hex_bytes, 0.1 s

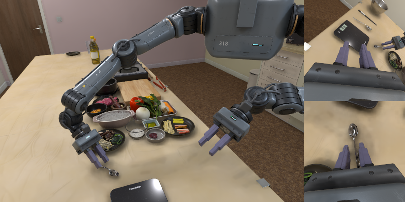R -209 553 591, 57 71 -41, -59 1 -81, 26. L 152 388 470, -76 49 -43, -60 -28 75, 30. Base. Camera 580, -1 45 89, 100 3 0

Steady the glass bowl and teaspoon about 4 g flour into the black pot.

7EF7FF821800800800B94800800800800800800AD0800800800
